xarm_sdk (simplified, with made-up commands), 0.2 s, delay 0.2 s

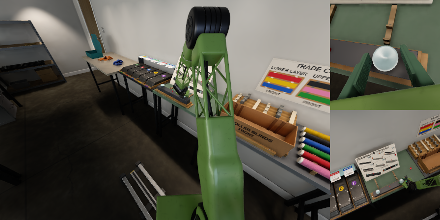R 941 -33 980, 64 -31 -70, -44 -90 0, 58. Base. Camera 26 191 1557, 77 -3 -63, -4 -100 0
arm.set_servo_cartesian([940.5, -33.3, 980.3, -179.8, -45.6, -26.0])
arm.set_gripper_position(471)
base.move(0.0, 0.0, 0.0)

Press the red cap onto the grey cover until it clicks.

arm.set_servo_cartesian([935.3, -50.5, 1004.1, -180.0, -45.5, -26.9])
base.move(0.1, 0.0, 0.0)
